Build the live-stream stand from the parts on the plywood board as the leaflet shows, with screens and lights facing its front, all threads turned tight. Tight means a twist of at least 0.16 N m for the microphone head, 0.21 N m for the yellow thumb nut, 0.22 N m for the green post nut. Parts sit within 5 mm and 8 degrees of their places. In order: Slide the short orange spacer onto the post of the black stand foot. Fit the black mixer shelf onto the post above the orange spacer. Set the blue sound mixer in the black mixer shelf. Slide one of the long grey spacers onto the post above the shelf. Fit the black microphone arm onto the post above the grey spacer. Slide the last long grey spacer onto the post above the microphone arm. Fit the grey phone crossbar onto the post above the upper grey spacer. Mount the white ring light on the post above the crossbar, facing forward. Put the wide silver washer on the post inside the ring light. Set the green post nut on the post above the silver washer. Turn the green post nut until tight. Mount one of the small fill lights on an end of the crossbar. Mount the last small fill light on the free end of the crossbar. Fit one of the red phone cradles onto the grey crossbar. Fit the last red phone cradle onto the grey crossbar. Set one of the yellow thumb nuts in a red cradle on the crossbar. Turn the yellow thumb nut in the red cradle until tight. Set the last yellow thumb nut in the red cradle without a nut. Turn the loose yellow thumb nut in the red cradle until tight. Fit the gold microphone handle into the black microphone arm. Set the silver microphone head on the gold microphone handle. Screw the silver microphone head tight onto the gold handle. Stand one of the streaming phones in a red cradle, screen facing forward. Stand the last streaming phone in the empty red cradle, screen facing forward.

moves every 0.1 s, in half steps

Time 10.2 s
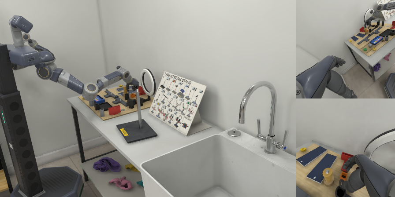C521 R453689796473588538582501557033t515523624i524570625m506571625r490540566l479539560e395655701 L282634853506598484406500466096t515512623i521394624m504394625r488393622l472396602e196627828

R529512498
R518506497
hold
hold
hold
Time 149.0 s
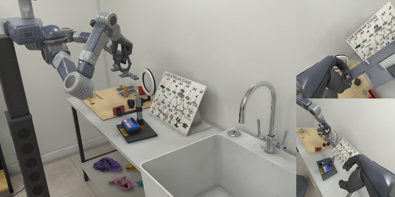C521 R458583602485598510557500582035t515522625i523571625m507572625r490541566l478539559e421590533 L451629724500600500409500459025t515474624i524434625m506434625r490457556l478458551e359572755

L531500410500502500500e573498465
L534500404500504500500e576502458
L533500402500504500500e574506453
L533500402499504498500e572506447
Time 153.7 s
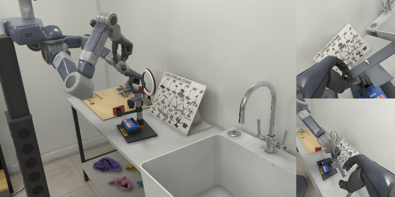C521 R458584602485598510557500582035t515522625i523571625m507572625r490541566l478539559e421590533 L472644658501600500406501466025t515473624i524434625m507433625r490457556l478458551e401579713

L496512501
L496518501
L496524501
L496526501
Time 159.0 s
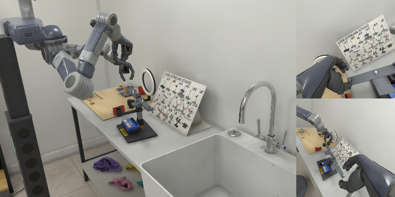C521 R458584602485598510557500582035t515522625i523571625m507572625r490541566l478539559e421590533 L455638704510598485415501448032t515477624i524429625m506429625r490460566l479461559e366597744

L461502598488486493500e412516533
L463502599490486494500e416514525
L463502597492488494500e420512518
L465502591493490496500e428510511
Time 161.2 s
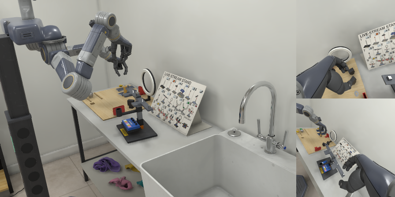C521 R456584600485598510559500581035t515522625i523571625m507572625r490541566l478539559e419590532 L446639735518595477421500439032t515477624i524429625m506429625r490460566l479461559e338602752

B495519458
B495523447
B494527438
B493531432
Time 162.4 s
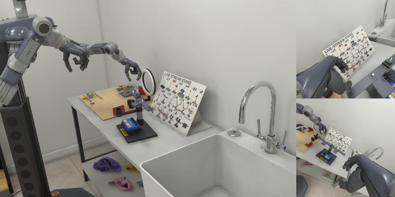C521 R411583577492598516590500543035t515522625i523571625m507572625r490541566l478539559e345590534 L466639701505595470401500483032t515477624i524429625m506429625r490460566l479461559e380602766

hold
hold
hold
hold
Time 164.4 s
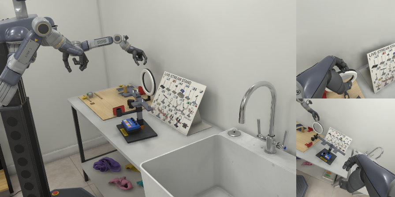C521 R411583576492598516590500543035t515522625i523571625m507572625r490541566l478539559e345590534 L477631768522585452410499457032t515477624i524429625m506429625r490460566l479461559e364599776

L509500570495492495500e512496499
L508506560495494497500
L506510550497494497500
L502518539
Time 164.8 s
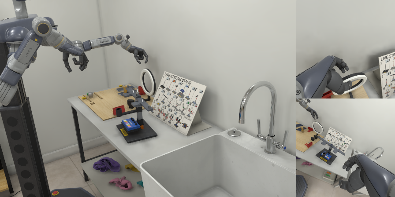C521 R411583576492598516590500543035t515522625i523571625m507572625r490541566l478539559e345590534 L479633780526583450412500453032t515477624i524429625m506429625r490460566l479461559e366598775

L502524529498496499500
L501526518
L499526511499498498500
L499516504
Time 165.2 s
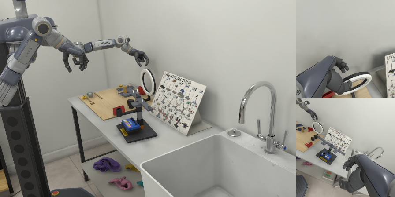C521 R411583576492598516590500543035t515522625i523571625m507572625r490541566l478539559e345590534 L480639784528582450412500452032t515477624i524429625m506429625r490460566l479461559e368601773

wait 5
L498498499
hold
L498498499
hold
hold
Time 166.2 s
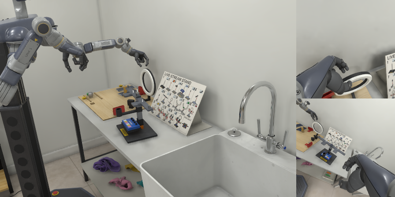C521 R411583576492598516590500543035t515522625i523571625m507572625r490541566l478539559e345590534 L480639784528582450412500452032t515477624i524429625m506429625r490460566l479461559e368601773

L503500489
L509504479
L511508474
L514508475498500501500
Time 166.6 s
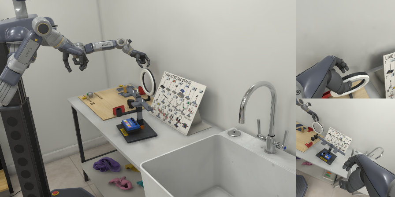C521 R411583576492598516590500543035t515522625i523571625m507572625r490541566l478539559e345590534 L483640780528582450412500452032t515477624i524429625m506429625r490460566l479461559e369602772

L513508478
L509510481
L505516486
L500518492500502500500e505500496
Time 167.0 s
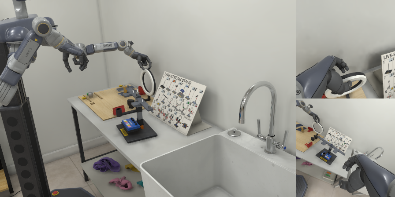C521 R411583576492598516590500543035t515522625i523571625m507572625r490541566l478539559e345590534 L485643776527582449412500452032t515477624i524429625m506429625r490460566l479461559e371603770

L499520496
L498518501
L498510499
hold
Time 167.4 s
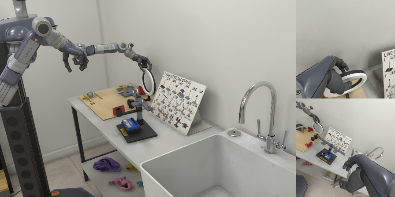C521 R411583576492598516590500543035t515522625i523571625m507572625r490541566l478539559e345590534 L485647776527582449412499453032t515477624i524429625m506429625r490460566l479461559e372604770

hold
Lt500497500i500504500m501504500
Lt500496500m501505500
Li500505500m500505500
Lt500497500i500505500m500505500
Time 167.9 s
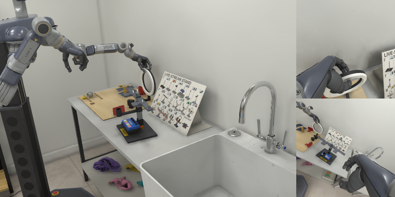C521 R411583576492598516590500543035t515522625i523571625m507572625r490541566l478539559e345590534 L485647776527582449412500453025t515473624i524433625m507434625r490460566l479461559e372604770

Lt500497500i500505500m500505500
Lt500497500i500505500m500505500
Lt500497500i500505500m500505500
Lt500497500i500505500m500503500
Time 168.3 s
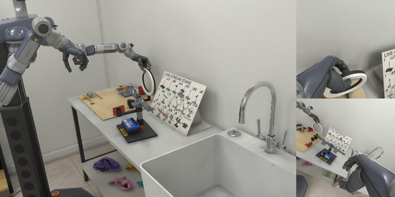C521 R411583576492598516590500543035t515522625i523571625m507572625r490541566l478539559e345590534 L485646776527582449412500453017t515471624i524439626m506439626r490460566l479461559e372604770

Li500501499m500502499
Lt501490497i499504498m499505497r500500498l500500499
Lt502482494i498507497m499508496r500500497l501500497
Lt502481493i498509497m499509496
Lt502481494i498510497m500510496r500500497
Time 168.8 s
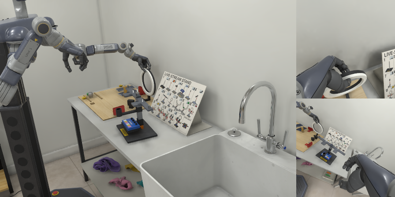C521 R411583576492598516590500543035t515522625i523571625m507572625r490541566l478539559e345590534 L485647776527582449412500453014t515469624i523440625m506440625r490460563l479461557e372604770

Lt502482494r500500497l501500498
Ll500500498
Lm499509496r500500497l500500498
Ll500500498
Li499509497r500499497l500499498
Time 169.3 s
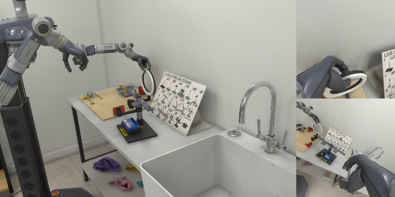C521 R411583576492598516590500543035t515522625i523571625m507572625r490541566l478539559e345590534 L485646776527582449412500453014t515469624i523440625m506440625r491460559l479461554e372604770

L498486501
L498474501
L498466501r499499499l500499499
L498464499
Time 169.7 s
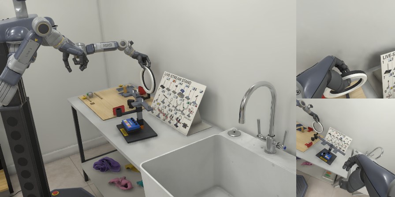C521 R411583576492598516590500543035t515522625i523571625m507572625r490541566l478539559e345590534 L485641776527582449412500453014t515469624i524440625m506440625r490459557l479459552e372602771

L498462499
L498456499r500499499l500499499
L496442499
L498426499500502500500e503462518
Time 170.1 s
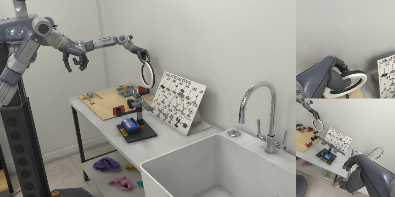C521 R411583576492598516590500543035t515522625i523571625m507572625r490541566l478539559e345590534 L485630776527582449412500453014t515469624i524440625m506440625r490458556l478458551e371599773

L498418494
L497416488500502500500
L497424482500502500500
L499432473500502500500
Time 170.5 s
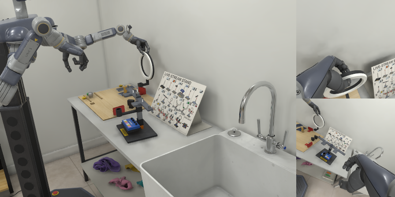C521 R411583576492598516590500543035t515522625i523571625m507572625r490541566l478539559e345590534 L485614773526582449411500454014t515469624i524440625m506440625r490458556l478458551e372590776

L500440461500504500500e508470506
L501444450e510468506
L501452442498502501500e509476502
L500460434498504501500e510482499
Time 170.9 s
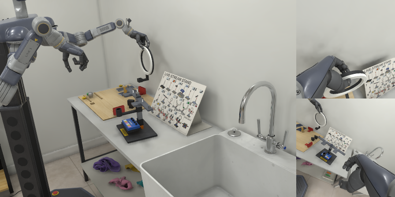C521 R411583576492598516590500543035t515522625i523571625m507572625r490541566l478539559e345590534 L486603761525582448410499456014t515469624i524440625m506440625r490458556l478458551e373584778

L500470423e514484498
L501474413500504500500e517486495
L501474404499504498500e523488492
L501474400500504500500e528484488
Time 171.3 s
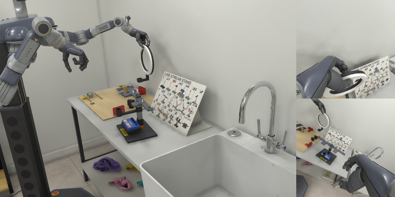C521 R411583576492598516590500543035t515522625i523571625m507572625r490541566l478539559e345590534 L486597742524581447409500458014t515469624i524440625m506440625r490458556l478458551e376581777

L503474398500504500500e535482484
L503474398500504500500e538480481
L501474398500504500500e542478478
L501474398500506500500e546474473
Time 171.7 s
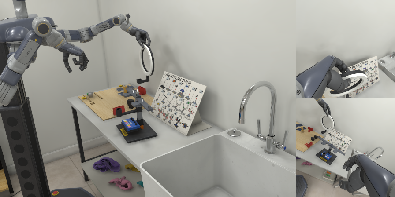C521 R411584576492598516590500543035t515522625i523571625m507572625r490541566l478539559e345590534 L487592719522582447408499461014t515469624i524440625m506440625r490458556l478458551e384577773

L501474398e547476468
L501474398498504501500e548476464
L500474396498504499500e549474460
L501474398499504498500e551472453
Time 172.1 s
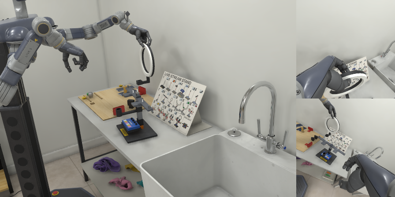C521 R411584576492598516590500543035t515522625i523571625m507572625r490541566l478539559e345590534 L488586696520581445407499464014t515469624i524440625m506440625r490458556l478458551e395571765

L501474398e552472446
L502474402500502500500
L501476406
L500478417500502500500
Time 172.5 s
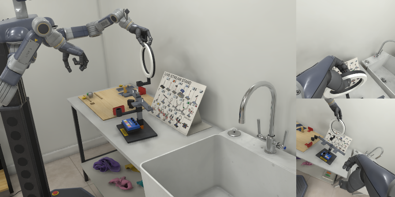C521 R411583576492598516590500543035t515522625i523571625m507572625r490541566l478539559e345590534 L489581674519581445406499466014t515469624i524440625m506440625r490458556l478458551e405565753

L499482438e527480455
L498488461
L498494484t501482494r500499500
hold
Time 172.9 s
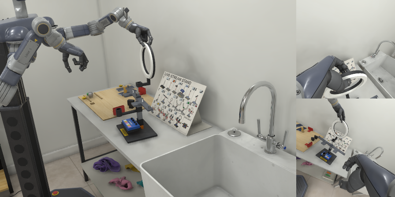C521 R411584576492598516590500543035t515522625i523571625m507572625r490541566l478539559e344590534 L489580666519582445406499466014t515469624i524440625m506440625r490457556l478458551e409562746

L497496503
hold
L496498501
hold
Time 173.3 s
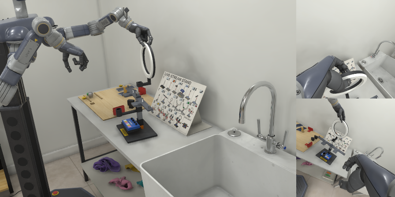C521 R411583576492598516590500543035t515522625i523571625m507572625r490541566l478539559e344590534 L489579666519581445406499466014t514469624i524440625m506440625r490457556l478458551e409562746

hold
L495500505
hold
hold
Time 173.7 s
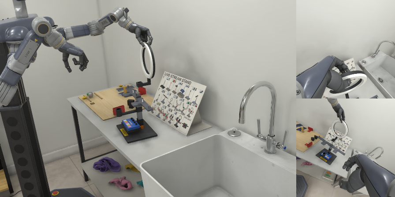C521 R411583576492598516590500543035t515522625i523571625m507572625r490541566l478539559e344590534 L489580666519581445406499466014t514469624i524440625m506440625r490457556l478458551e409563746

hold
L491498498
L484498494
L481500493500498500500
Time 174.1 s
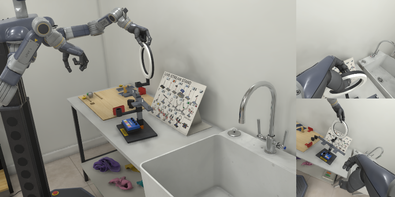C521 R411583576492598516590500543035t515522625i523571625m507572625r490541566l478539559e344590534 L487580665519581445406499466014t514469624i524440625m506440625r490457556l478458551e409563746

L482502495498496501500
L484504496
L487508497
hold
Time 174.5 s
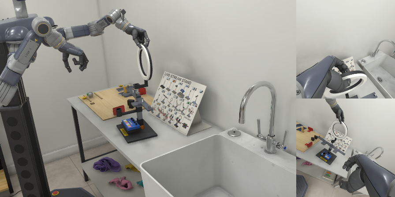C521 R411583576492598516590500543035t515522625i523571625m507572625r490541566l478539559e344590534 L485581664520581445407499465014t514469624i524440625m506440625r490457556l478458551e409563747

L496504501
L499506502
L497510503
L497510503
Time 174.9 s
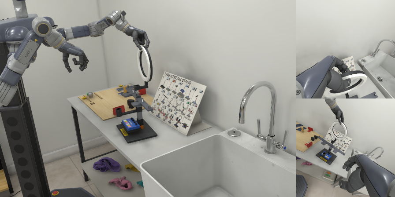C521 R411583576492598516590500543035t515522625i523571625m507572625r490541566l478539559e344590534 L485583664520581445407499464014t514469624i524440625m506440625r490457556l478458551e409565747

L497510503e500500500
L497510503
L497508503
L496510501
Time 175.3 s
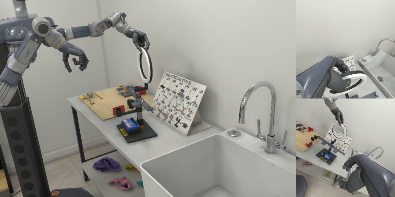C521 R411583576492598516590500543035t515522625i523571625m507572625r490541566l478539559e345590534 L485586664520581445407499465014t514469624i524440625m506440625r490457556l478458551e409565747

L496514501
L497520503
L497522505
L497520503
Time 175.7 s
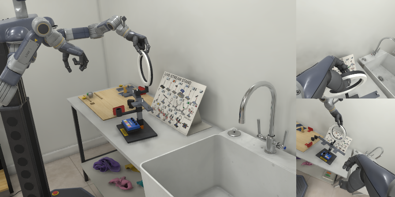C521 R411583576492598516590500543035t515522625i523571625m507572625r490541566l478539559e345590534 L485591664520581445407499464014t514469624i524440625m506440625r490457556l478458551e408568748

L498516501
hold
L496500501
hold
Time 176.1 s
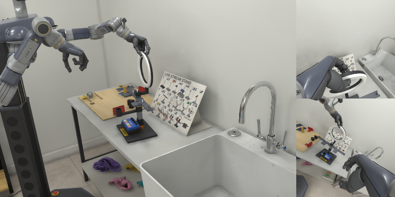C521 R411583576492598516590500543035t515522625i523571625m507572625r490541566l478539559e345590534 L485592664520581445407499465014t514469624i524440625m506440625r490457556l478458551e408569748

L497500503
Lt502486496i499507498m500507498
Lt501495499i500502499m500502499
Lt500501500i500499500m500499500
Lt500502500i500498500m500498500
Lt499503500i500497500m500497500
Lt500504500i500496500m500496500
